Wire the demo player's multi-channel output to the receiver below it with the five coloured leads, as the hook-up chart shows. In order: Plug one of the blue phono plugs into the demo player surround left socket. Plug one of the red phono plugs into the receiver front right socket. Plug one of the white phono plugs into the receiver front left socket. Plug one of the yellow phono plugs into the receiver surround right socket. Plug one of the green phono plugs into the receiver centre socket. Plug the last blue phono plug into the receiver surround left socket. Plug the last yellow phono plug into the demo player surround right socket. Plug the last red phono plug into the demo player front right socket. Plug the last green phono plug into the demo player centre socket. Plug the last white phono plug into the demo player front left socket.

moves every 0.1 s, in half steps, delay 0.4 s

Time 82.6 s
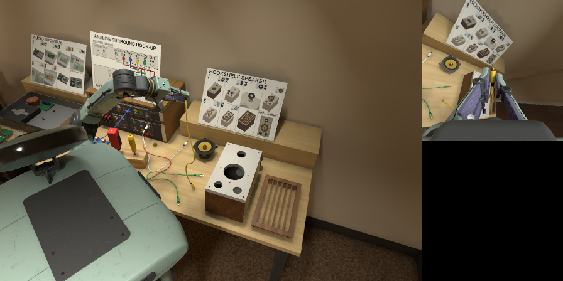C543 R473656477567555550570432481011e372686471

R441590567491492527500
R441584567492494523500
R439584567494496523500
R439584569494498523500e449516492
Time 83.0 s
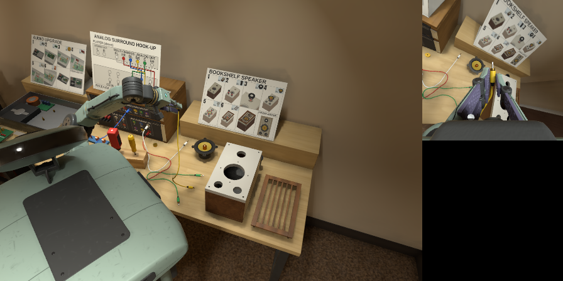C543 R464677488548570553586449488011e364689471

R437586569494500521500e440508485
R435580568492500519500e453520491
R435580570490502517500e466536498
R433578570490506517500e472538499
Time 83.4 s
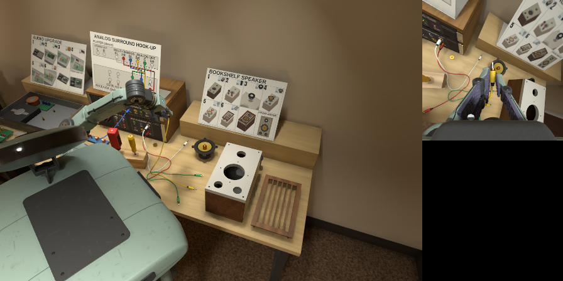C543 R452696502533580550594465495011e357697473

R427576570490508517500e470538497
R423568569490516517500e469536495
R417566568492524519500e469534493
R416562562494528517500e469530491
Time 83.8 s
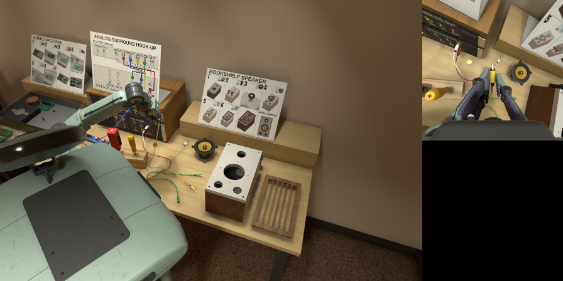C543 R438713517521587545598479496011e347702471

R414558558496530517500
R417560549497526512500
R426564540499520508500
R445570528501514506500
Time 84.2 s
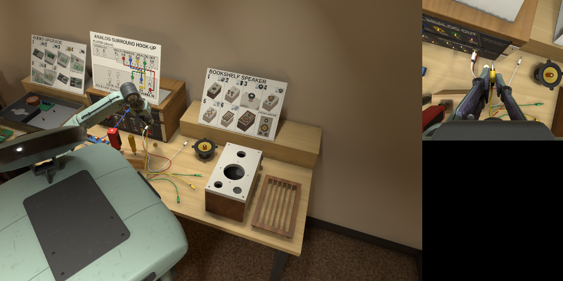C543 R422728531514592536598490485011e341710470

R464574520e474538487
R485574512
R495566507
R502554502502502500500
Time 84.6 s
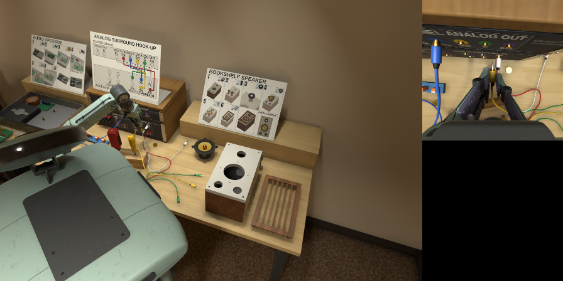C543 R404742542512594531595498467011e334717467

R502542500
R502524502500500500500
R500510500
R500500500
